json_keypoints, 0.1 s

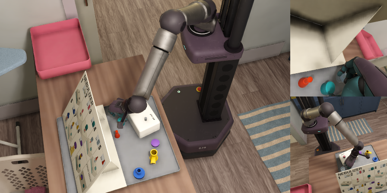R 515 366 69, -9 -12 -99, 80 -59 0, 30, tips 15 16 124, 15 78 125, 6 43 74, -10 41 66, -21 39 60. Base. Camera 488 1184 1345, -7 -58 -81, -99 13 -1
{"arm": {"points": [525.7, 379.8, 188.1, 495.2, 380.7, 69.4, 535.3, 351.1, 69.4], "thumb": [15.2, 15.7, 124.5], "index": [15.3, 77.6, 125.3], "middle": [6.0, 43.4, 74.1], "ring": [-9.6, 40.5, 65.7], "little": [-20.9, 38.8, 59.7]}, "base": [0.0, 0.0, 0.000]}

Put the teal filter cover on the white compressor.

{"arm": {"points": [523.2, 376.5, 160.7, 492.7, 377.7, 41.9, 533.0, 347.9, 41.9], "thumb": [15.4, 15.3, 124.4], "middle": [6.7, 43.1, 74.3], "ring": [-9.6, 40.7, 65.0], "little": [-21.4, 38.9, 58.9]}, "base": [-0.2, 0.1, 0.000]}
